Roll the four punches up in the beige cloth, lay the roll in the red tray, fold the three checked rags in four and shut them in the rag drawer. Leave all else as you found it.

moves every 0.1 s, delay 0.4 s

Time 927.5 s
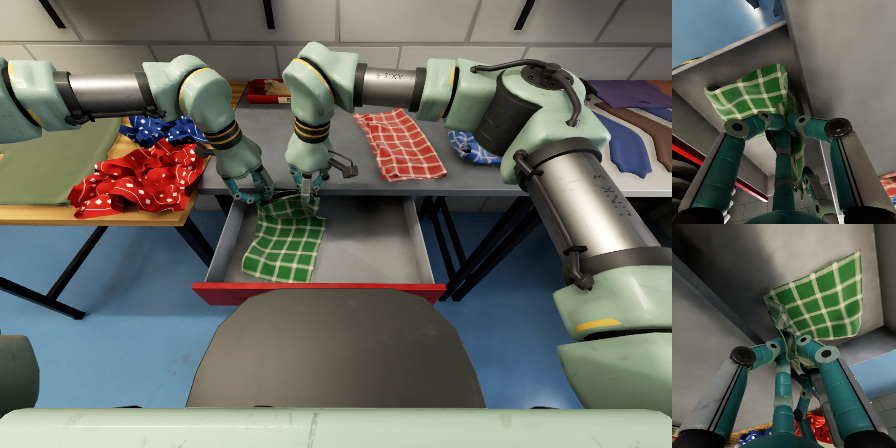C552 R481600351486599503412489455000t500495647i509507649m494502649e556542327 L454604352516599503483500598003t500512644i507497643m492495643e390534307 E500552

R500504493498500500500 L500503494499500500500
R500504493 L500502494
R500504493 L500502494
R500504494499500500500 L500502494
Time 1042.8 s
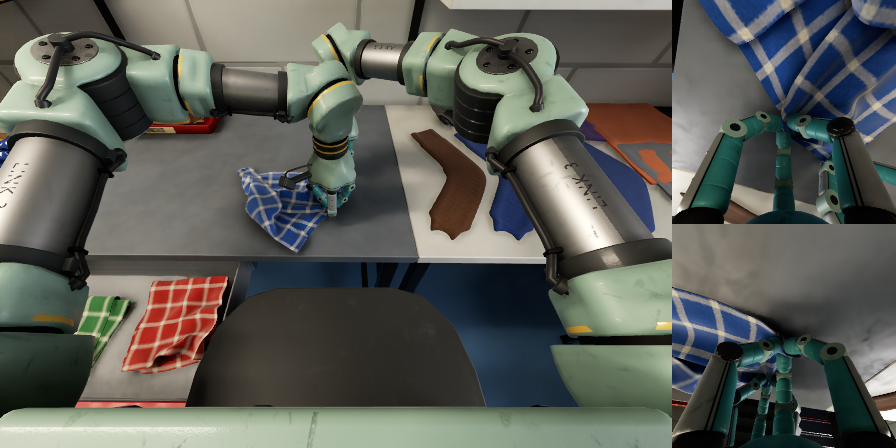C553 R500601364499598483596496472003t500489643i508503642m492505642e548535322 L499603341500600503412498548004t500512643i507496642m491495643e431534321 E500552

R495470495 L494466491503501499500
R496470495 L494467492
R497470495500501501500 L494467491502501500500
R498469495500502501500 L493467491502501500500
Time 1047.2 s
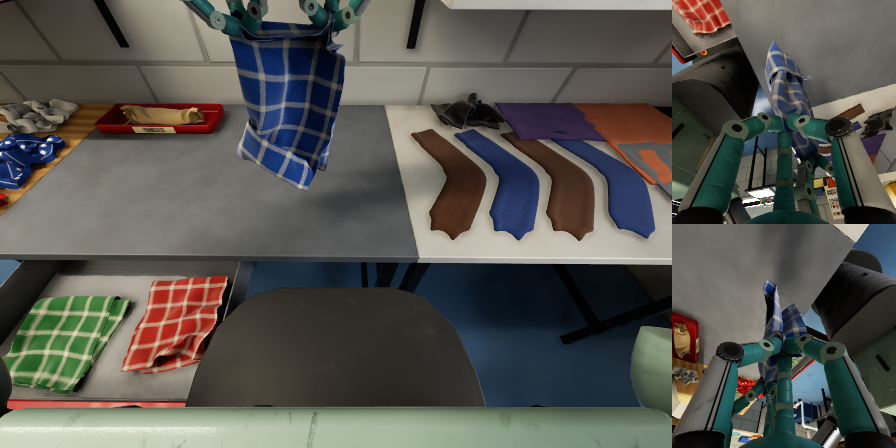C553 R499521340483599499490497401003t500489644i508503642m492505642e560487297 L474521337518598500484502599003t500511644i505496642m490496643e416491294 E500552

hold
hold
hold
hold
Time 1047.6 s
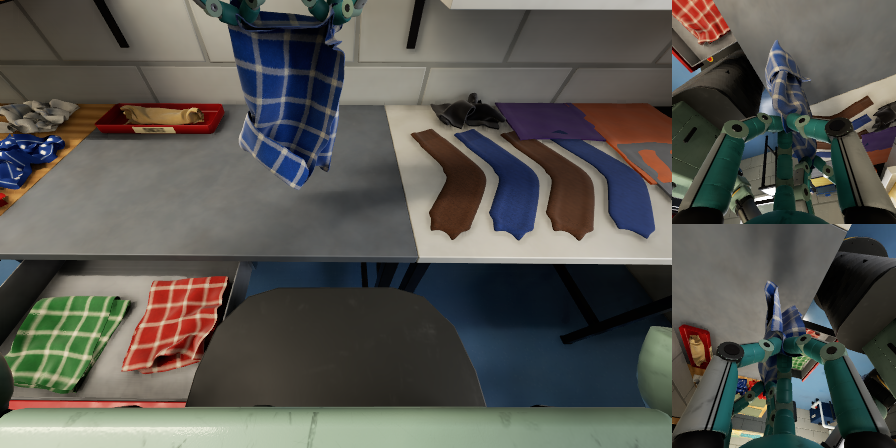C553 R499519338483598501479497402003t500489644i508503642m492505642e561486296 L474519338518598498492504600003t500511644i505496642m490496643e417490294 E500552

hold
hold
hold
hold
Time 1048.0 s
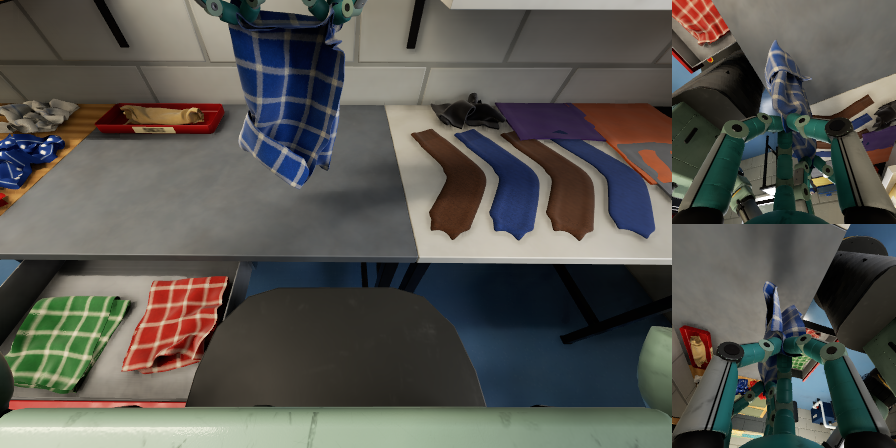C553 R499519338483598501479497402003t500489644i508503642m492505642e561486296 L474519338518598498492504600003t500511644i505496642m490496643e418490294 E500552

hold
R501489498 L500489499
R500479496 L501479497
R499466484 L500466485
R499467476 L499467477
R501503501 L500502502
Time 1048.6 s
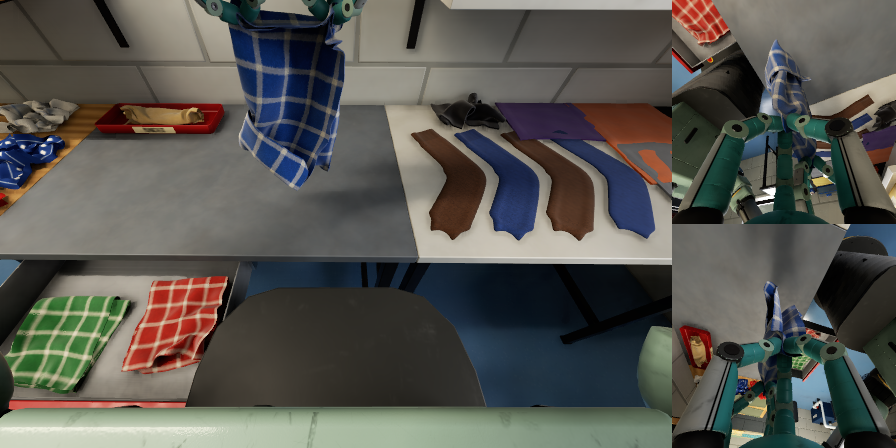C553 R499519338483598501479497402003t500489644i508503642m492505642e561486296 L474519338518598498492504600003t500511644i505496642m490496643e418490294 E500552

R504537529 L502537529
R503519516 L501519517
R501482487 L499482487
R501487489501501500500 L500487490
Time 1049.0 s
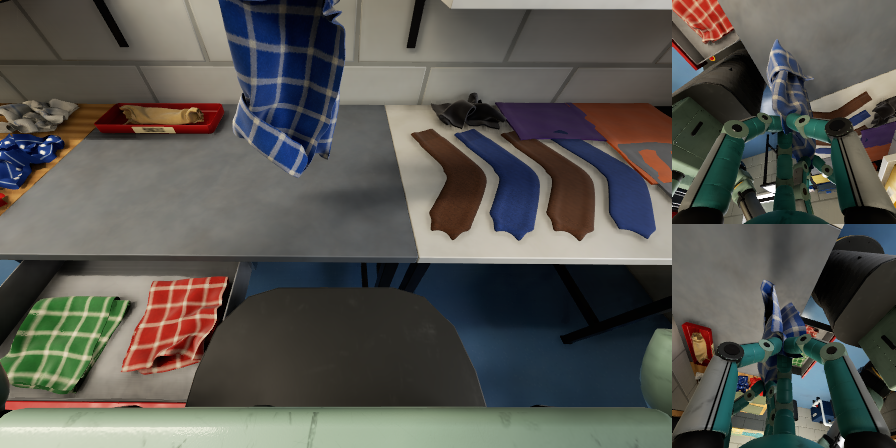C551 R500507337483599501478497403003t500489644i508503642m492505642e559479294 L475507337518598498493503600003t500511644i505496642m491496643e421482293 E500552

R503517509 L501517509
R502509504 L501509504
R500479484 L499479484
R500480484 L499480485
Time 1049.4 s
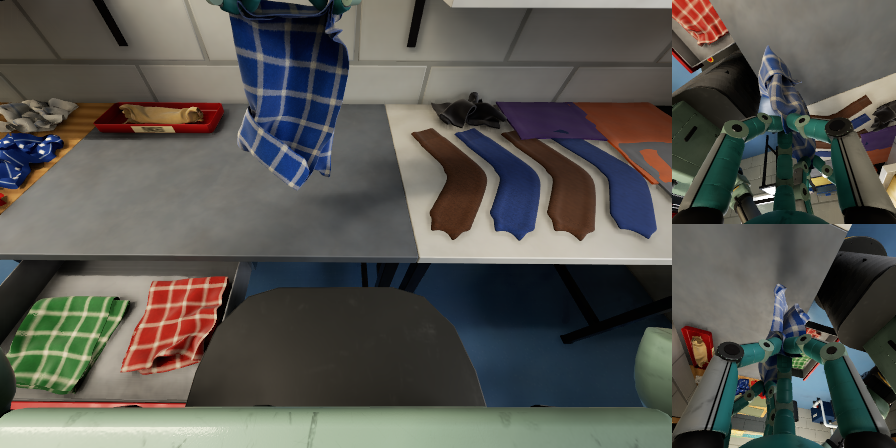C551 R500511341483599500477496403003t500489644i508503642m492505642e559480295 L475511341518598497493504600003t500511644i505496642m491496643e421483294 E500552

R502507500 L500507500501500501500
R503522511 L501521511
R502516511 L501515511
R501503503 L500502502
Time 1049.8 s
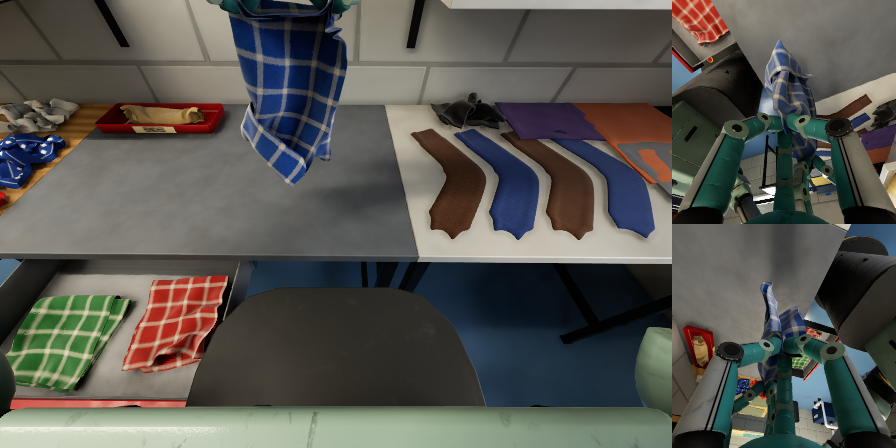C553 R499514338483599501478497403003t500489644i508503642m492505642e558482293 L474514338518598497492504600003t500511644i505496642m491496643e420486291 E500552

R501496495
hold
hold
hold
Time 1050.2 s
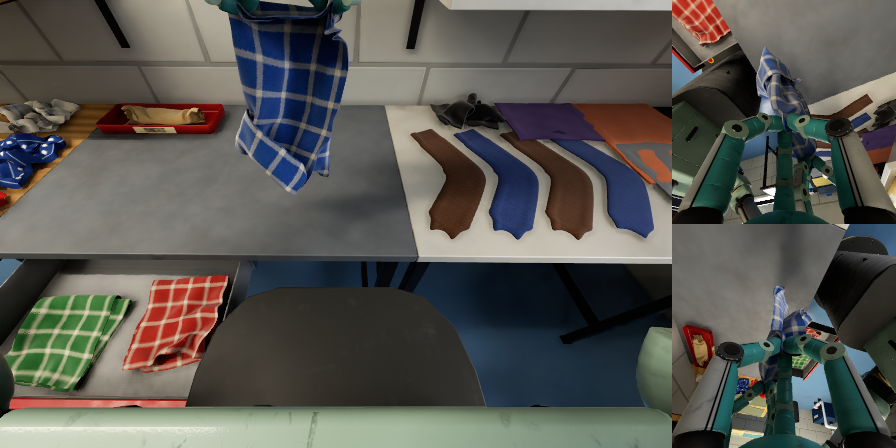C553 R499518340483599501478497403003t500489644i508503642m492505642e559485296 L474518340517598498492504600003t500511644i505496642m491496643e420489294 E500552

hold
hold
hold
hold
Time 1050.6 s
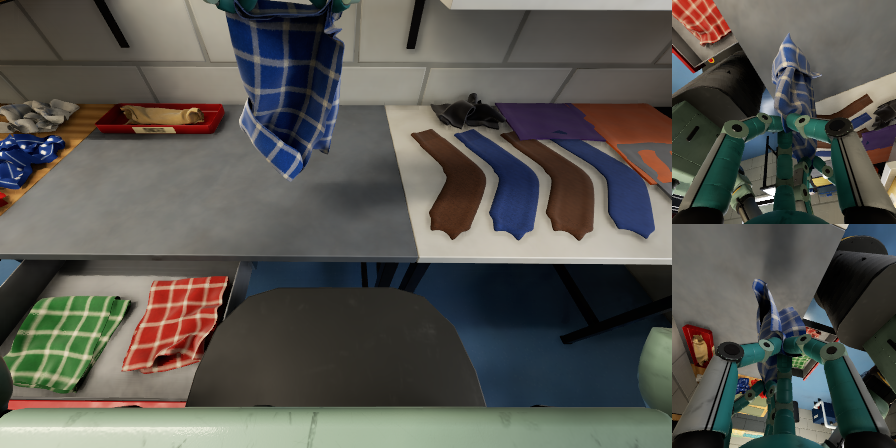C553 R499517338483599502478498402003t500489644i508503642m492505642e559485295 L474517337517598498492503600003t500511644i505496642m491496643e420489293 E500552

hold
hold
hold
hold
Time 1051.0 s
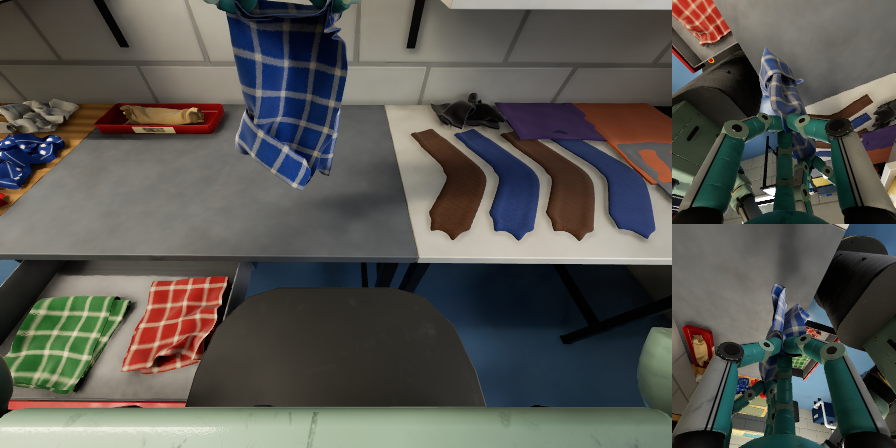C551 R500514341483599502477498403003t500489644i508503642m492505642e560482297 L475514341517598498493503600003t500511644i505496642m491496643e420485297 E500552

hold
hold
hold
hold
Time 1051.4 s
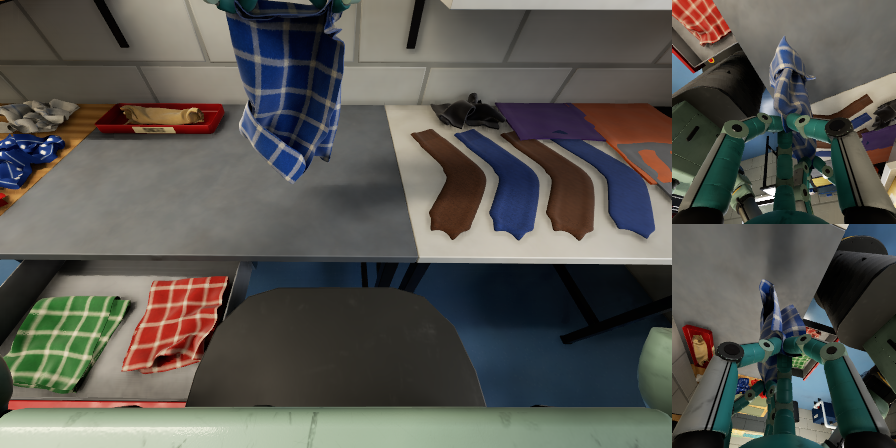C553 R499517338483599502478498403003t500489644i508503642m492505642e559485295 L474517338517598498492503600003t500511644i505496642m491496643e420489293 E500552

hold
hold
hold
hold
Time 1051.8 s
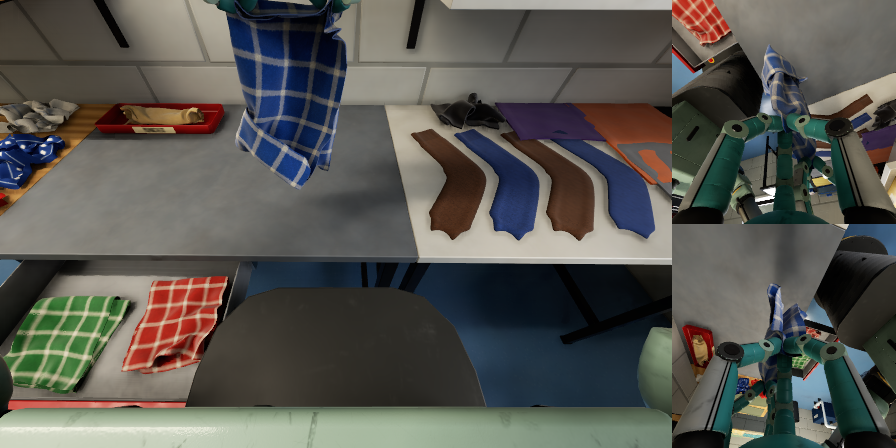C553 R499517338483599502478498403003t500489644i508503642m492505642e559485295 L474517338517598498492503600003t500511644i505496642m491496643e420489293 E500552

hold
hold
hold
hold
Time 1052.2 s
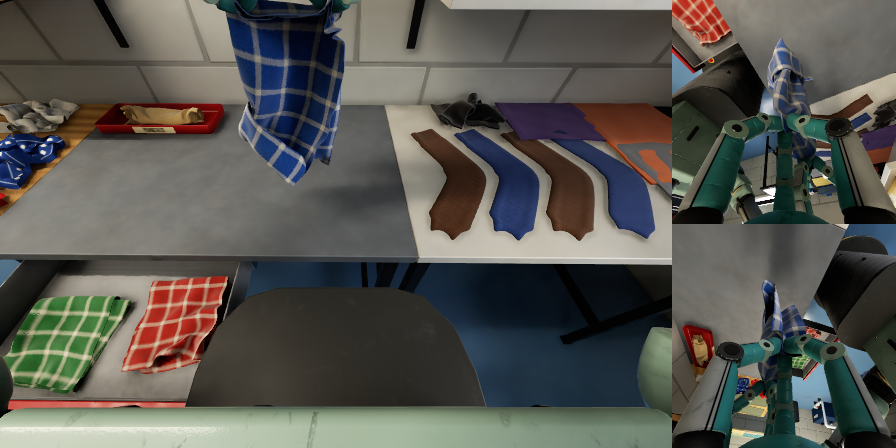C553 R499517338483599502478498403003t500489644i508503642m492505642e559485295 L474517338517598498492503600003t500511644i505496642m491496643e420489293 E500552

hold
hold
hold
hold
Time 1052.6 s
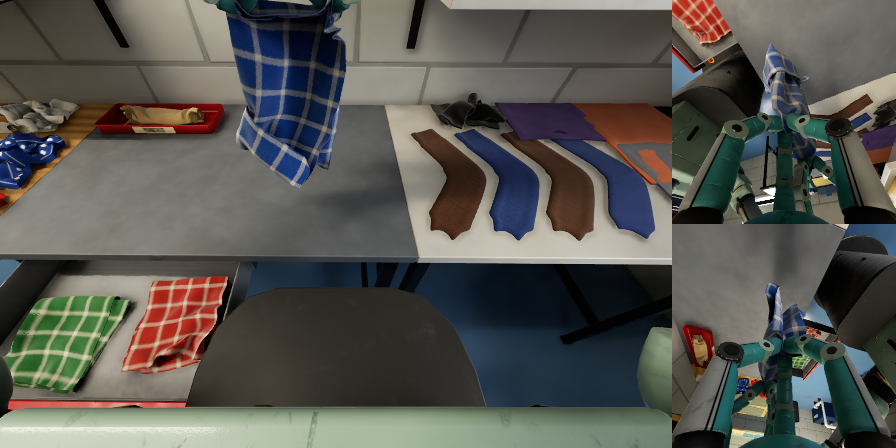C553 R499517338483599502478498403003t500489644i508503642m492505642e559485295 L474517338517598498492503600003t500511644i505496642m491496643e420489293 E500552

hold
hold
hold
hold
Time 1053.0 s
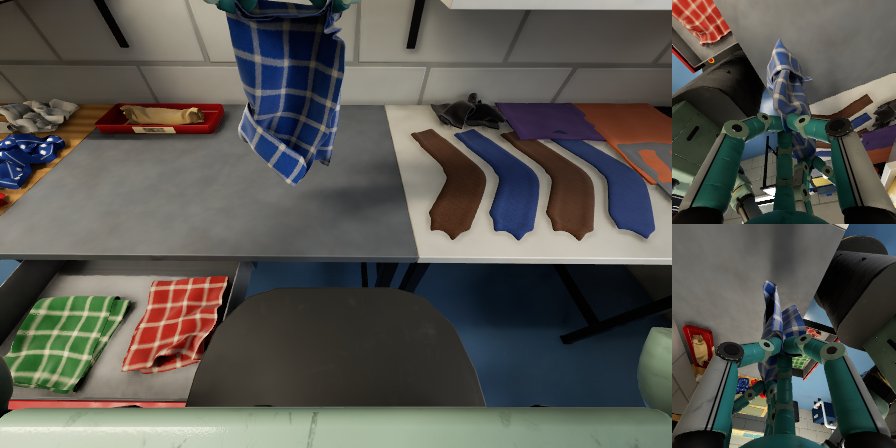C553 R499517338483599502478498403003t500489644i508503642m492505642e559485295 L474517338517598498492503600003t500511644i505496642m491496643e420489293 E500552

hold
hold
hold
hold
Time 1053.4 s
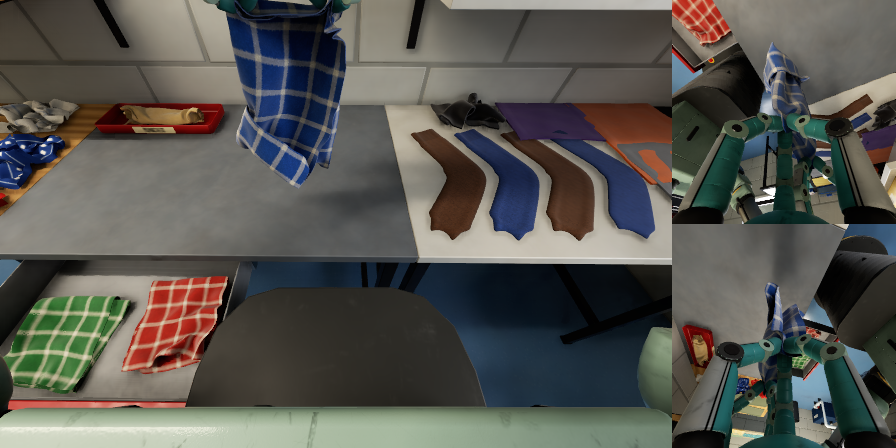C553 R499517338483599502478498403003t500489644i508503642m492505642e559485295 L474517338517598498492503600003t500511644i505496642m491496643e420489293 E500552

hold
hold
hold
hold
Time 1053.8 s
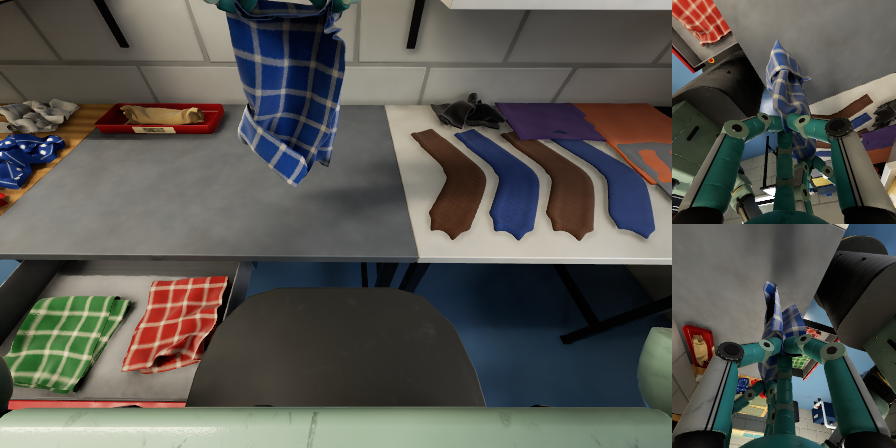C553 R499517338483599502478498403003t500489644i508503642m492505642e559485295 L474517338517598498492503600003t500511644i505496642m491496643e420489293 E500552

hold
hold
hold
R500501510503500500500 L498500510503499500500
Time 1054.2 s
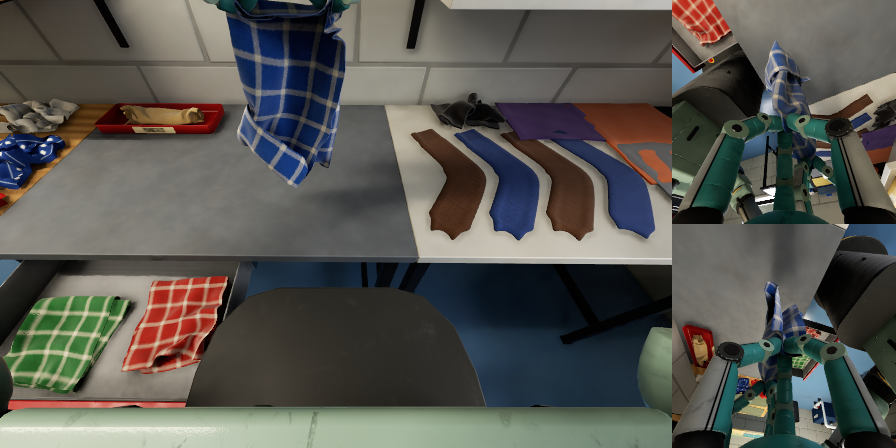C553 R499517338483599502478498403003t500489644i508503642m492505642e559485295 L474517338517598498492503600003t500511644i505496642m491496643e420489293 E500552

R498502520506501500500 L497501521507498500500
R496504529508501500500 L495503530509498500500
R495505532509502500500 L494505533510497500500
R495506533509502500500 L494505533510498500500
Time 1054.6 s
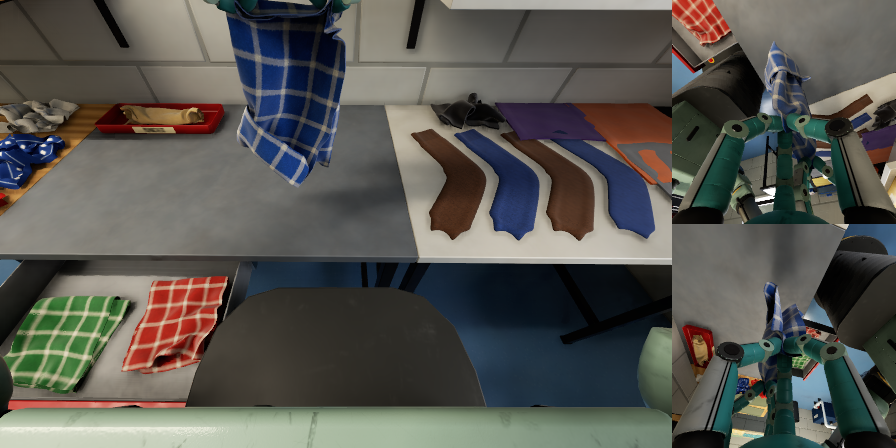C553 R499517338483598502478498402003t500489644i508503642m492505642e559485295 L474517338517598499492503600003t500511644i505496642m491496643e420489293 E500552

R496507533510502500500 L495505533510498500500
R496508532510502500500 L495506533510498501500
R496508532510502500500 L495507533510497501500
R496509532509502500500 L495507533510497500500
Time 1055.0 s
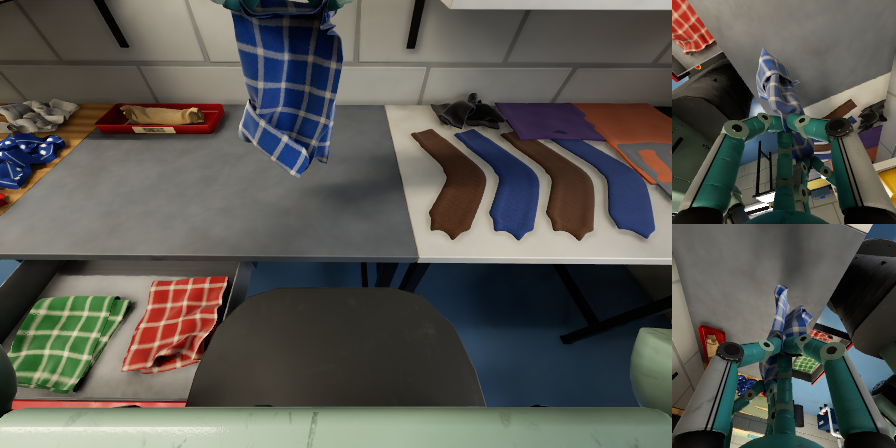C553 R497518349483598511476507403003t500489644i508503642m492505642e555487297 L472519349518598508490493599003t500511644i505496642m491496643e420491295 E500552

R496509532509502499500 L495508533509498500500
R497509535509502499500 L495509535510498500500
R496510537510502500500 L495510537510498500500
R497511539510502500500 L495510539511498500500
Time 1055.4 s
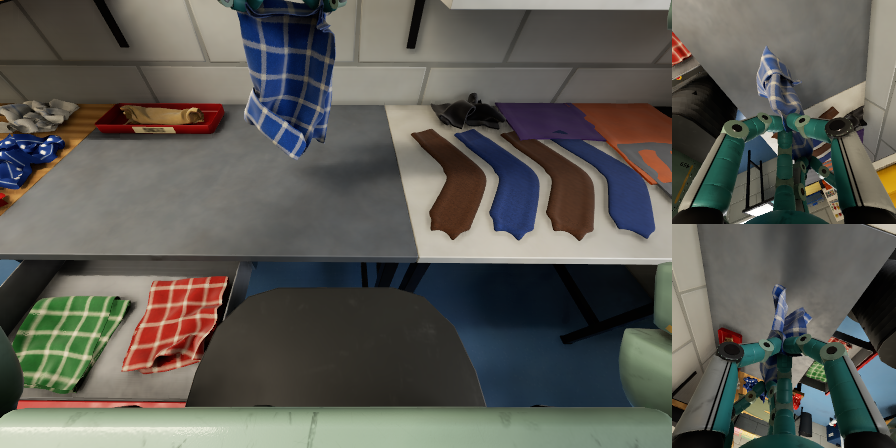C553 R495521360483596522475517405003t500489644i508503642m492505642e552490300 L471521360517597519487483598003t500511644i505496642m491496643e421493298 E500552

R497513539510502500500 L495511540510498500500
R497514538510502500500 L496512539510498500500
R497515536510501500500 L496514536510498500500
R498515530509501500500t500521486 L496515530509498500500
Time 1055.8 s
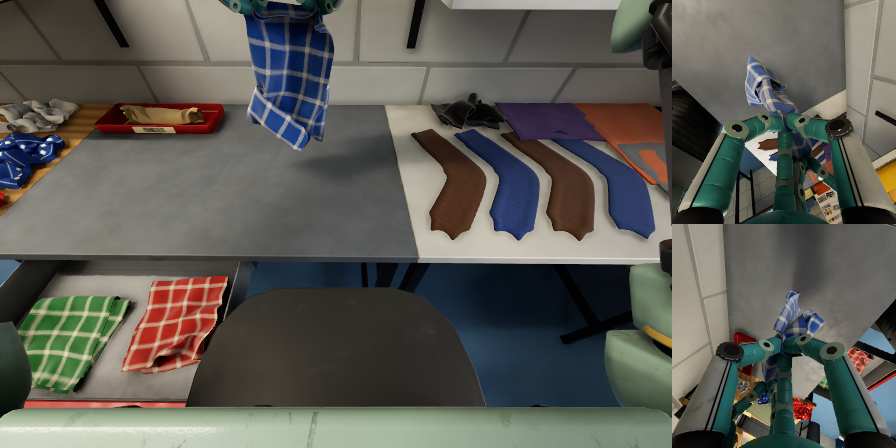C551 R496521375484594532472526408003t500489644i508502642m492505642e548491306 L471521376517594529486473595003t500512644i505496642m491496643e424494306 E500552

R499516524507501500500 L497516524507498501500
R500518514 L498517514
R501521504501501500500 L499519505502500501500
R501524493498500500500 L498523494499502501500
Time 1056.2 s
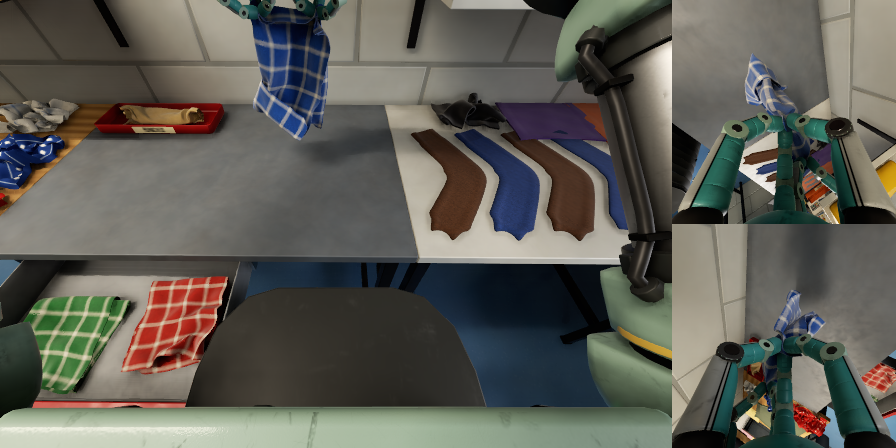C551 R494526387485590541471536411003t500489644i508502642m492505642e543497310 L470526388517591538485464592003t500512644i505496642m491496643e425499310 E500552

R500527485495499500500 L498526485496503501500
R500529479494499500500 L498529479494503501500
R500530476493499500500 L498528476494504501500
R501529475493499500500 L498528475494504501500
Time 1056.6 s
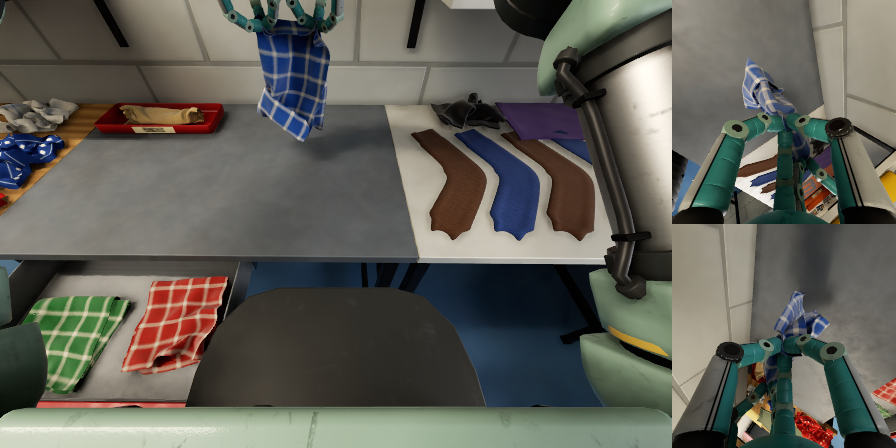C551 R494532391485589543471538412003t500489644i508502642m492505642e545500312 L469532391516590541485461591003t500512644i505496642m491496643e423503311 E500552

R501528475493499500500 L499527475494505501500
R501527475494499500500 L499526476494505501500
R501526475494499500500 L499525475495505501500
R501525474494499500500 L499524475495506502500
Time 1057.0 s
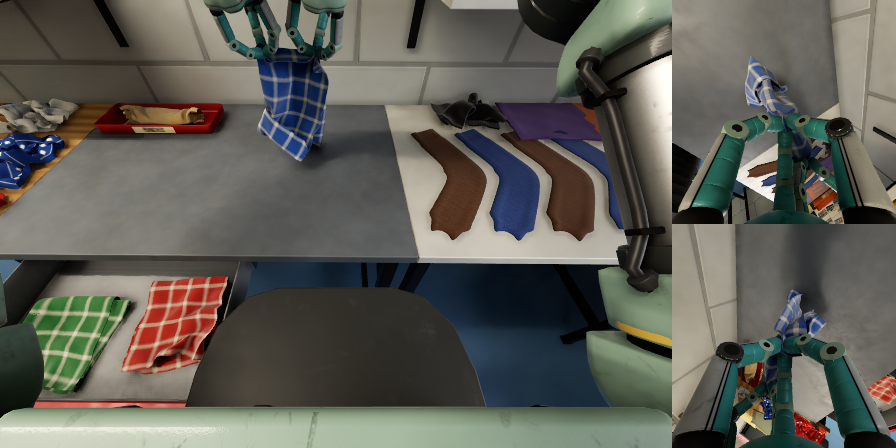C551 R493542384485592537472532409003t500489644i508502642m492505642e552501313 L468542384517592534489467594003t500512644i505496642m491496643e416506311 E500552

R501524474494499500500 L499524474495506502500
R501524473494499500500 L500523473495506502500
R501525473494499500500 L500523473495506501500
R502525473494499500500 L500523473495507501500
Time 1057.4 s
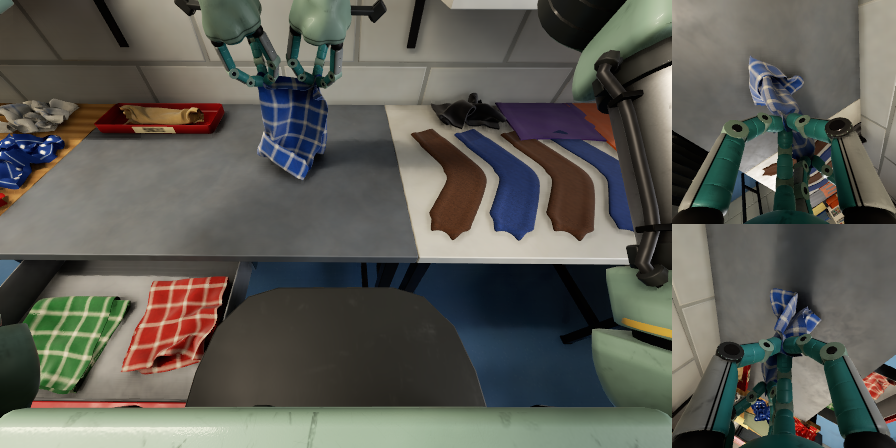C551 R493551376484594531473526407003t500489644i508502642m492505642e557503314 L468551377518594528495472596003t500512644i505496642m491496643e410510310 E500552

R502524473494499500500 L500524473495507501500
R502524473494500500500 L500523473496507502500
R501524473494500500500 L501523473496507502500
R501524472494499500500 L500523473496507502500
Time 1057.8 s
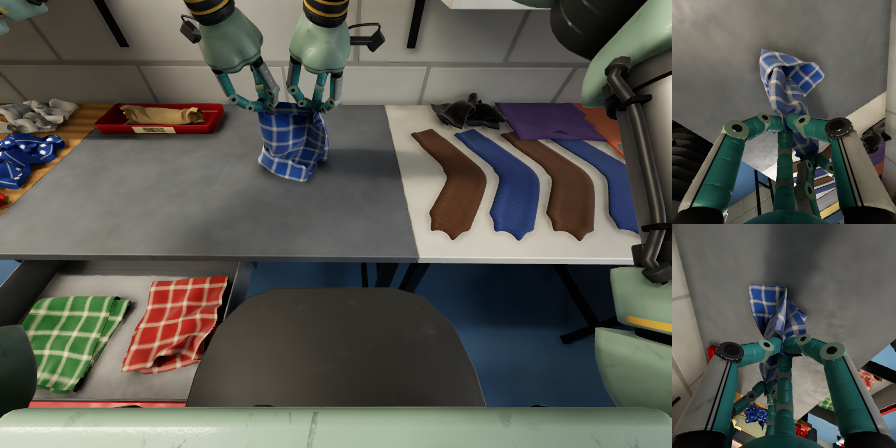C551 R492559368484596525474520406003t500489644i508503642m492505642e562505315 L467559368518596522503478597003t500512644i505496642m491496643e405513309 E500552

R501523472494499500500 L500524473496507501500
R501524473494499500500 L500523473496506501500
R501524473495499500500 L500523473496506501500
R501524474495499500500e506518507 L500523473496506501500
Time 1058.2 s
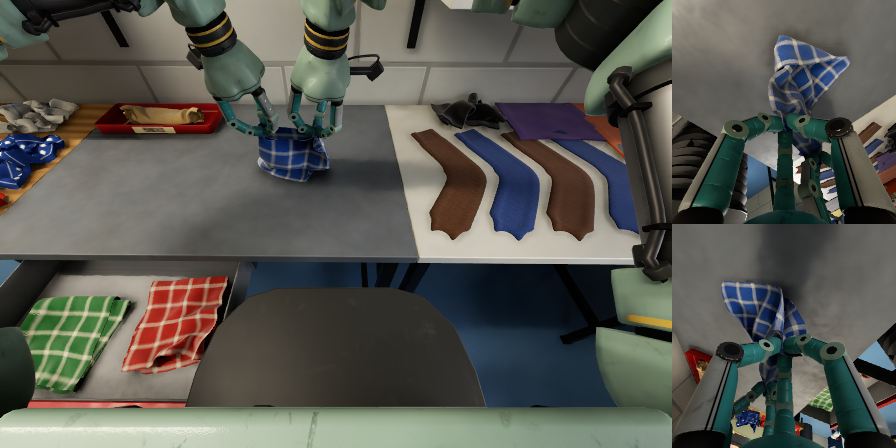C551 R492567359484597519475514404003t500489644i508503642m492505642e565508317 L467567360517597516511482598003t500512644i505496642m491496643e401517309 E500552

R501524474495499500500 L500524474495506501500
R501524474494499500500 L500524474495506501500
R501523474494499500500 L500524474495506502500
R501523473494500499500 L500523473496506502500
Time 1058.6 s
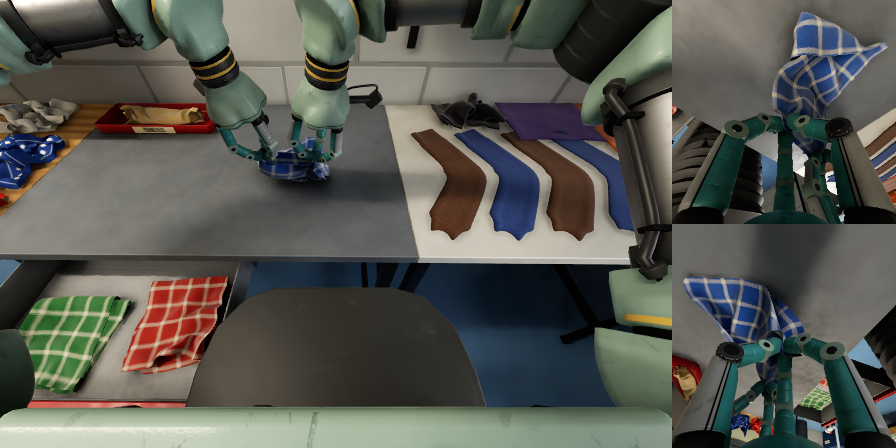C551 R492575351484598513476509403003t500489644i508503642m492505642e568512318 L467575351517598510518486597003t500511644i505496642m491496643e398521308 E500552

R501523473495500499500 L500523473497507502500
R501523473496499500500 L500523473497507502500
R501523473496499501500 L500523473497507502500
R501522473 L500522472497507503500
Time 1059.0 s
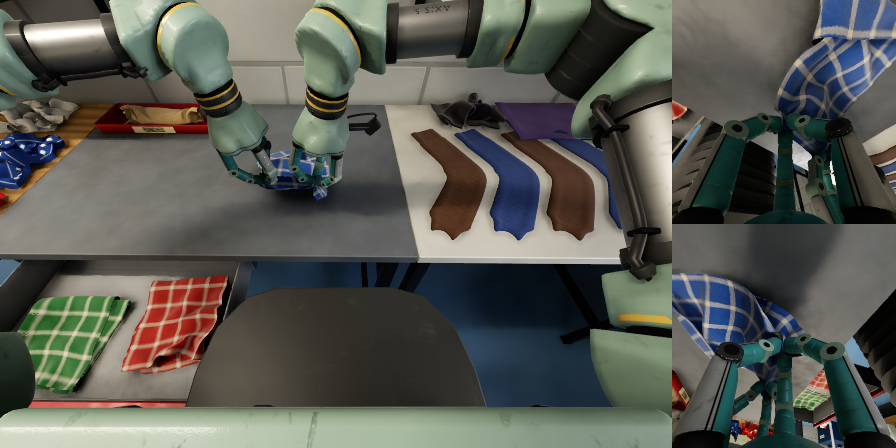C551 R492583342484598506477502403003t500489644i508503642m492505642e569517320 L467583343516599504524492597003t500511644i505496642m491496643e395524308 E500552

R501522472498500502500 L501522471498508503500
R501521471499500503500 L501521471500509504500
R502519472500500504500 L501519472501509505500
R502513479 L500513479
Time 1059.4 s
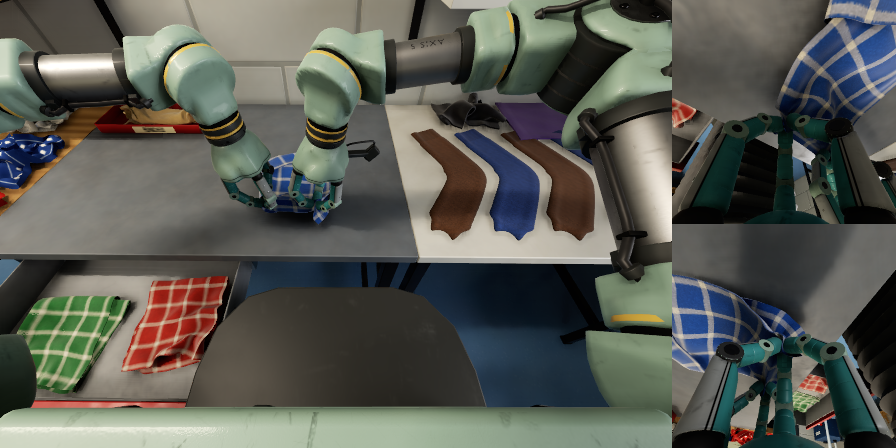C551 R492591334483599502478498403003t500489644i508503642m492505642e570522321 L467591335514599500532495595003t500512644i505496642m490497643e394528308 E500552

L500507488501504503500
R501502495 L500502495
hold
hold
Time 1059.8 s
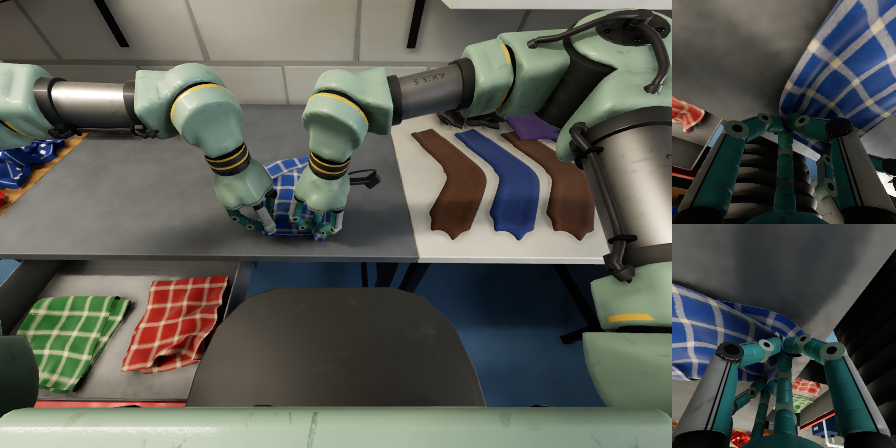C551 R492598325480598501478497403003t500489644i508503642m492505642e573527322 L467597326510600499541497591003t500512644i505496642m490497643e394530308 E500552

hold
L501500498500500504500
L501502498500500508500
L502501499500500508500
L501500499
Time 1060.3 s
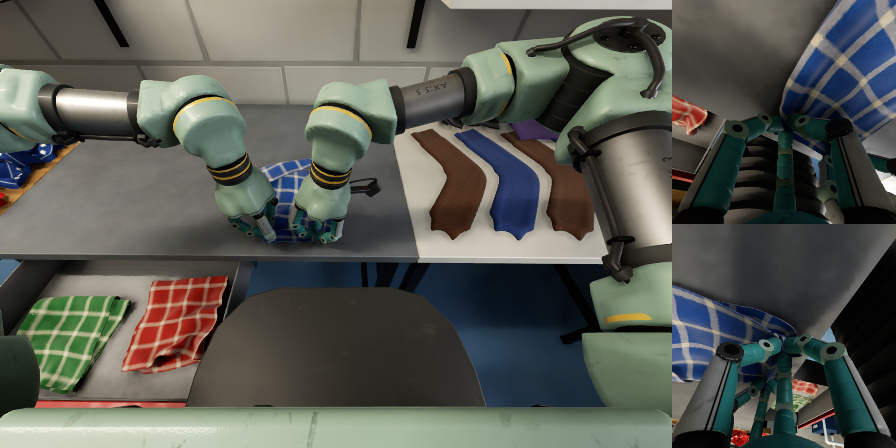C553 R490601321479598501478497402003t500489644i508503642m492505642e572530320 L465601322509600500542497591003t500512644i505496642m490497643e393534305 E500552

Lt500478486
hold
L500500499
hold
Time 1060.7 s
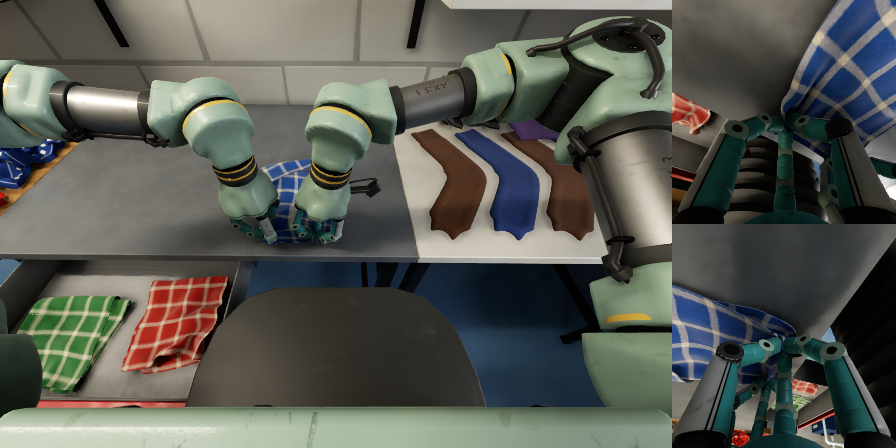C553 R490601321479598501478497402003t500489644i508503642m492505642e572530320 L466602322503600500542499591003t500512644i505496642m490497643e397532307 E500552

hold
Lt500483490i482512485m523511484
Lt500495498i496504497m509503496
Lt500506502i510496503m495495502
Lt500509503i513494504m492493503
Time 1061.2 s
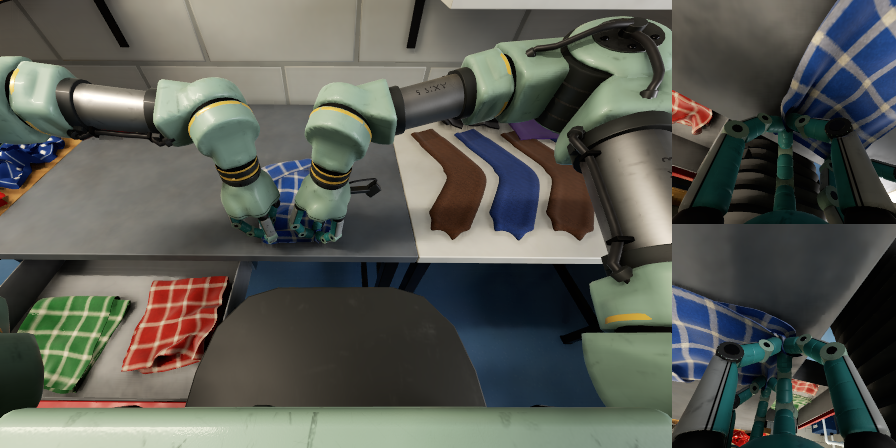C553 R490602321479598501479497402003t500489644i508503642m492505642e571530320 L466602322502600500542500591003t500512644i505496642m490497643e397532307 E500552

L500499499t500509503i513493504m491492503
Li508496503m492493503
L500499499t500503500i504498501m492494502
Lm494495501
L500500498
Lt500502500i502499500m496497500
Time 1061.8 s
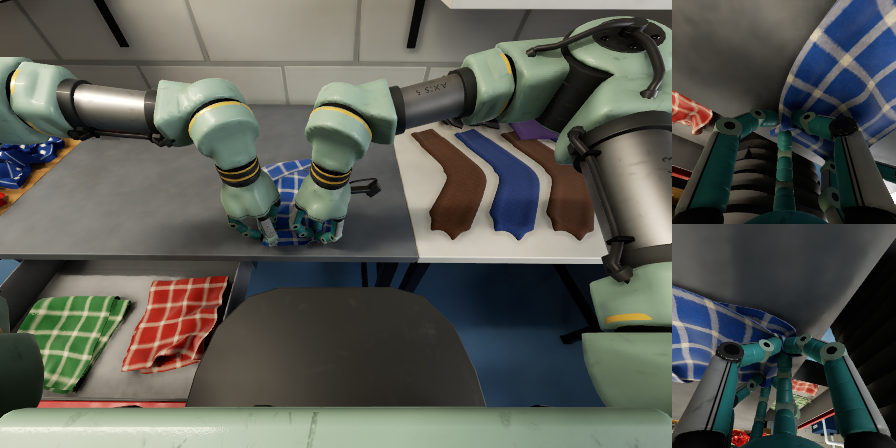C553 R490602321479598501478497402003t500489644i508503642m492505642e572530320 L465602322501600499542500591024t500520647i517490646m483491646e397532307 E500552

Lt500503500
Lt500503500i503499500m496497501
Lt500504500i503498500m495497501
hold
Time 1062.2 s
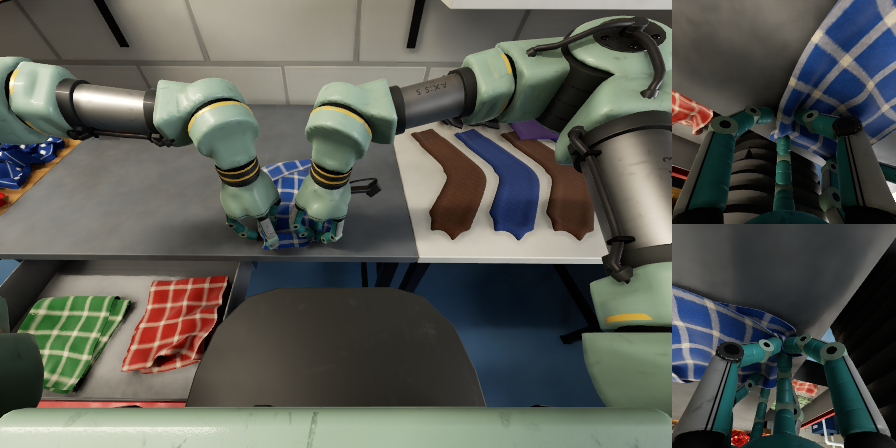C553 R490601321479598501478497402003t500489644i508503642m492505642e572530320 L465602321501600499542500591031t500522647i520489647m478486647e397532307 E500552

Lm497498500
L500500499t500503500i503498500m496498500
hold
Lt500503500i503498500
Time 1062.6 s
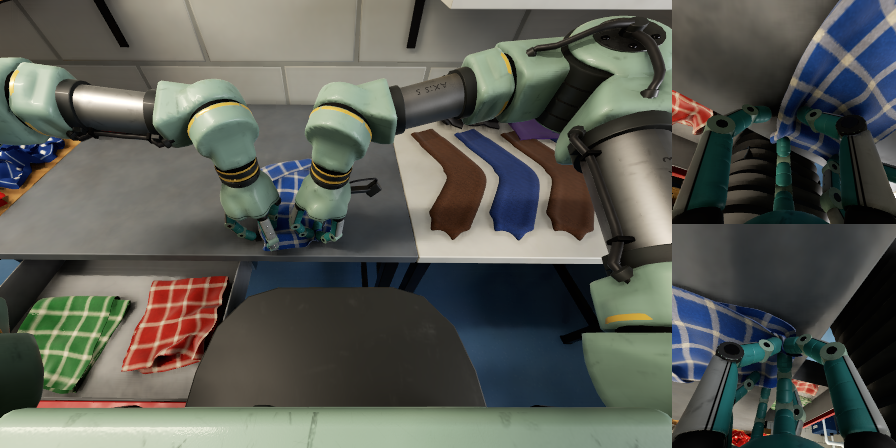C553 R490601321479598501478497402003t500489644i508503642m492505642e572530320 L465602321501600499542500591040t500527647i523487647m474484647e397532307 E500552

Lt500503500i503498500m496498500
Lt500503500
hold
Lt500502500
L500500498
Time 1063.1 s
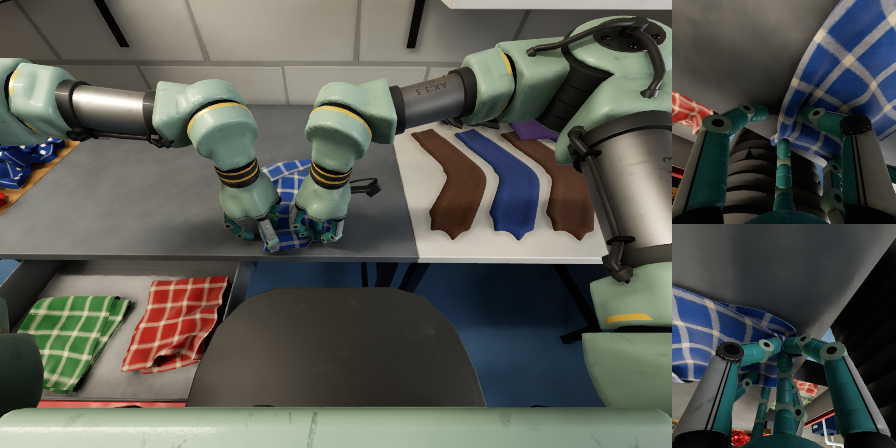C553 R490601321479598501478497402003t500489644i508503642m492505642e572530320 L465602321501600499542500591046t500530647i526485647m472483646e397532307 E500552

Lm499500501
Lm500500501
Li499501500m498499501
Lt500497499i494503498m503502499
Lt500493498i490506497m508504498
Lt500493498
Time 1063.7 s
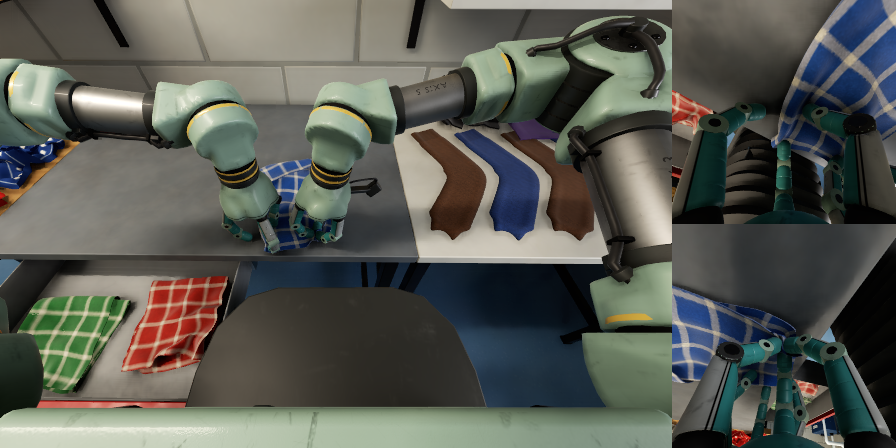C553 R490601321479598501478497402003t500489644i508503642m492505642e572530320 L465603321502600499542500591050t500533646i528484647m470483646e396532307 E500552

Lt500496499i496503499
Lt500499500m502500500
L500490501501499500500t500500501i501499501m500499501
L499477503501497498500t500502501i504498501m499499501
L497468505502496497500t500504502i506496502m498498502
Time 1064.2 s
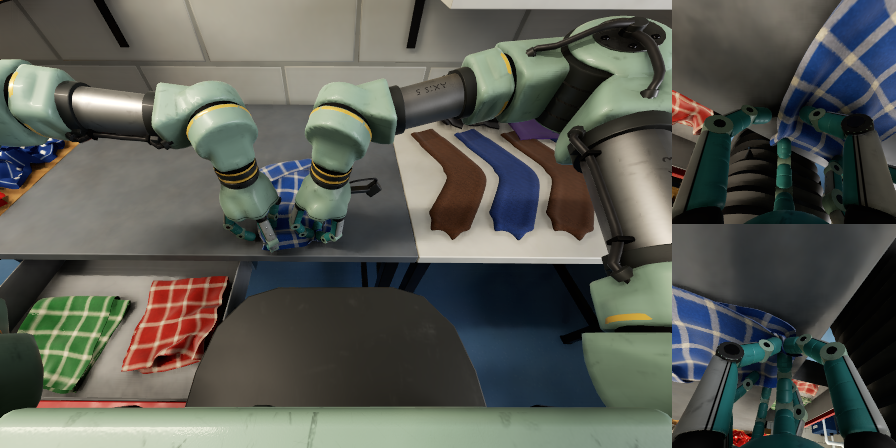C553 R490601321479598501478497402003t500489644i508503642m492505642e572530320 L465603321502600499542500591035t500527645i519489644m476487645e397532307 E500552

L496465507502494496500t500503501m499499501
L495472509503493496500t500501501
L495480512503492496500i500500501
L494489515503491496500t500498499i497502499m503502499
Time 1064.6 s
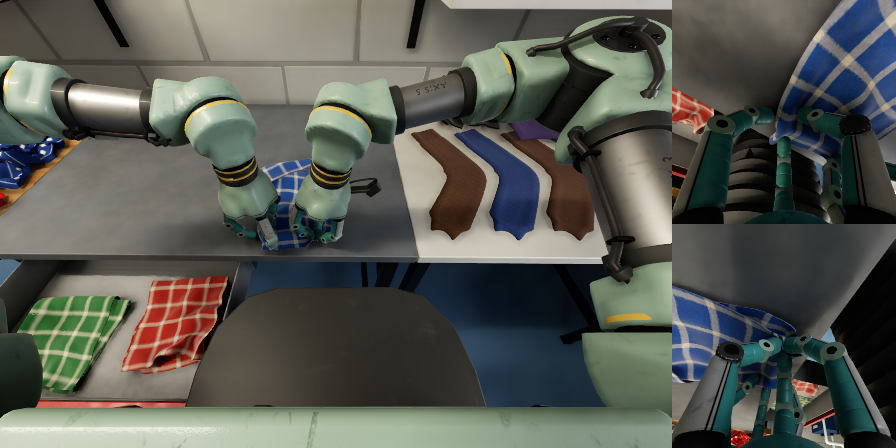C553 R490602321479598501478497402003t500489644i508503642m492505642e571530320 L465599322503600500540499592037t500527645i521488645m476486646e395530305 E500552

L494493518504491496500t500493498i490506497m510506497
L493495522505489496500t500498499i497502499m502501499
L492496524506488496500t500492497i490506496m509505496
L491497528507487496500t500500502i502499502m498499502
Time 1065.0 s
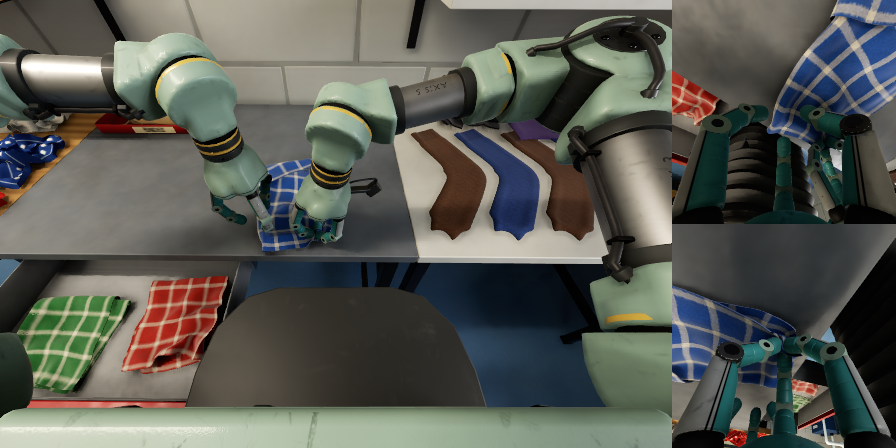C553 R490601321479598501478497402003t500489644i508503642m492505642e572530320 L463591325507600503533494594042t500529647i525486647m475485646e392527302 E500552

L491498531508486496500t500497500i495503499m505503499
L490498534509485496500t500491497i488507495m513507495
L490498537510484495500t500498500i498501500m502501500
L491498530508487496500t500493498i493504497m508505497
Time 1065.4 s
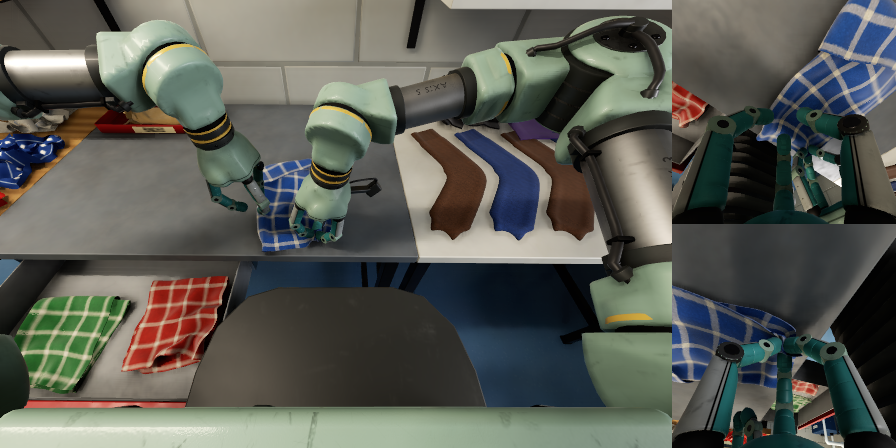C553 R490601321479598501478497402003t500489644i508503642m492505642e572530320 L460589333511599510520488597026t500523644i516491644m482489644e389529300 E500552

L495499519505492498500t500506503i510494504m491495504
hold
Lm492495504
Lt500502501
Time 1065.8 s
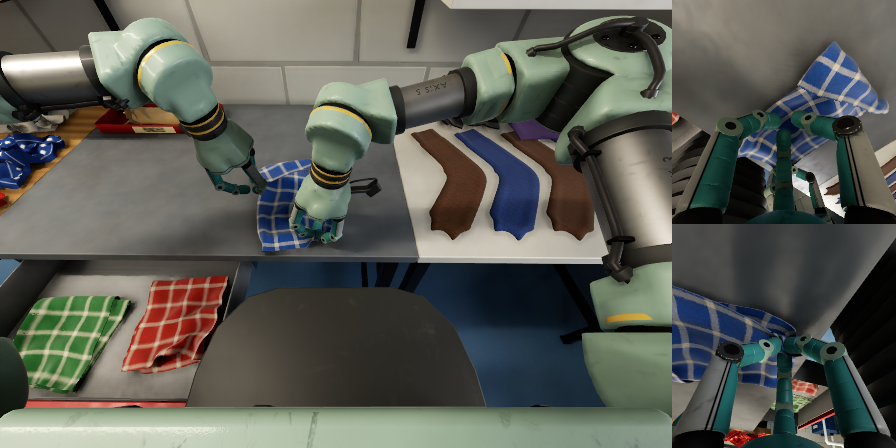C553 R490601321479598501478497402003t500489644i508503642m492505642e572530320 L457589345513597521503478598014t500518644i511494643m488493643e387532299 E500552

hold
hold
hold
L502498498
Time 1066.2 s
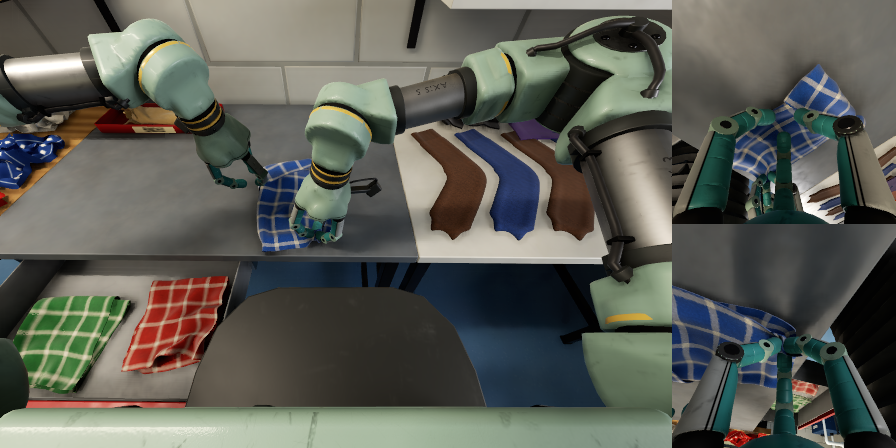C551 R492598324479598501478497403003t500489644i508503642m492505642e573527322 L458586352514596525499475597029t500523646i519489646m481489647e388529303 E500552

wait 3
L506498501501505506500t500501500i501499501m499500500
L510499503502510511500t500502500i502499501m498499500
L514499505503514515500
L514500505503515517500t500503500i503499500m497498500
L513499505503515517500m498499500
